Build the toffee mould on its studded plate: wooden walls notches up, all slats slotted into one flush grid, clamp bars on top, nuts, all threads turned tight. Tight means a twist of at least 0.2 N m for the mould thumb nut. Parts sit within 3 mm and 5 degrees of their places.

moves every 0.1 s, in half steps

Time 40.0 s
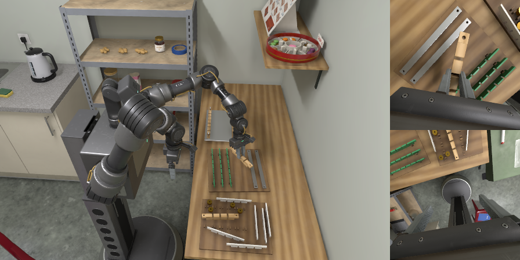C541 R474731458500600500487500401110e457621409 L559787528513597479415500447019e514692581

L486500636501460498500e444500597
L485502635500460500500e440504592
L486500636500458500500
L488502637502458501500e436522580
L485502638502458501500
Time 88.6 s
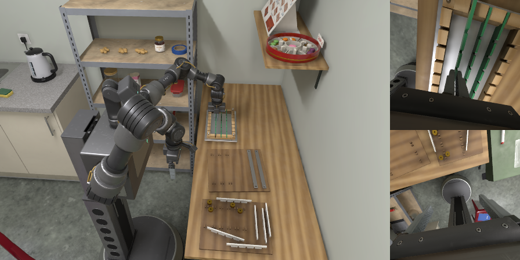C541 R474731458500600500487500401110e457621408 L531798621500600502600500492004e476702622

L500512500
L500512500
L500510500
L500510500e501514503
L499508497
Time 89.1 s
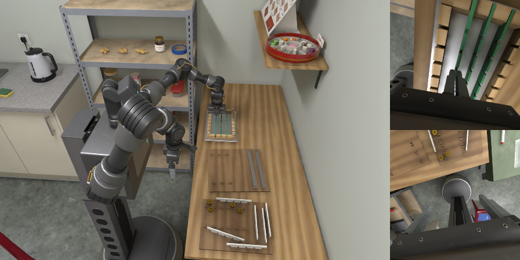C541 R474731458500600500487500401110e457621408 L531801621500600502600500492004e477704622

hold
L499502497
L499502497
L499504497
L500506500
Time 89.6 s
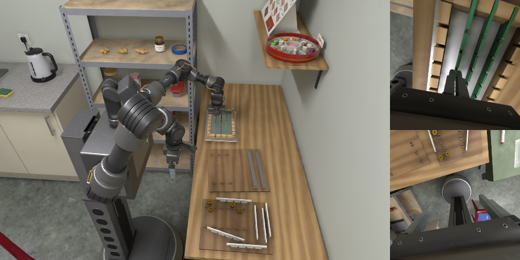C541 R474731458500600500487500401110e457621409 L531802621500600502600500492004e477705622

L500506500497500501500
L500508500
L500510500
L499512502498500499500
L499508502
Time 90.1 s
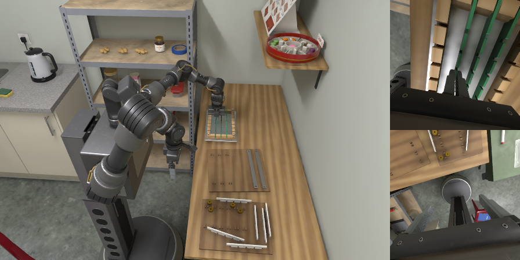C541 R474731458500600500487500401110e457621409 L531805621500600501600500491004e477706621

hold
L500502500
hold
hold
L500502500500500500511
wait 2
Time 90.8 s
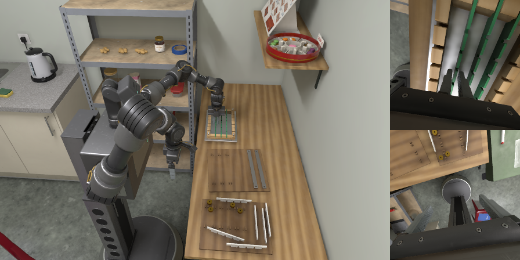C541 R474731458500600500487500401110e457621409 L531805621500600500600500491015e477706621

hold
L500488500
L500462500
L501438487500502500500
L503426464500506500500
